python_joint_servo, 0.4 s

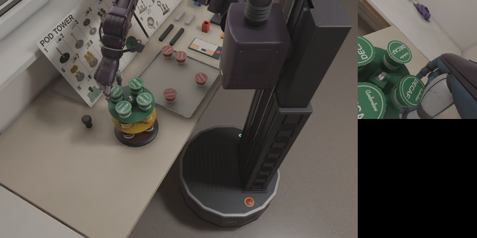R joints 105 26 -104 105 95 -42 13, 466 69 199, -1 3 -100, 38 92 2, 39, tips 13 4 104, 13 74 106, 5 37 62, -8 33 55, -18 33 50. Torso joints 594. Base. Camera 261 708 999, 0 -55 -83, -100 0 0
arm.servo_j([1.832, 0.454, -1.807, 1.829, 1.650, -0.741, 0.220])
arm.gripper.move(0.039)
arm.move_thumb(0.013, 0.004, 0.104)
arm.move_index(0.013, 0.074, 0.106)
arm.move_middle(0.005, 0.037, 0.062)
arm.move_ring(-0.008, 0.033, 0.055)
arm.move_little(-0.018, 0.033, 0.050)
torso.move(0.594)
base.move(0.000, 0.000, 0.000)

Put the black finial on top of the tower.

arm.servo_j([1.857, 0.437, -1.724, 1.707, 1.787, -0.843, 0.087])
arm.gripper.move(0.031)
arm.move_thumb(0.013, 0.012, 0.104)
arm.move_index(0.013, 0.067, 0.106)
arm.move_little(-0.018, 0.033, 0.049)
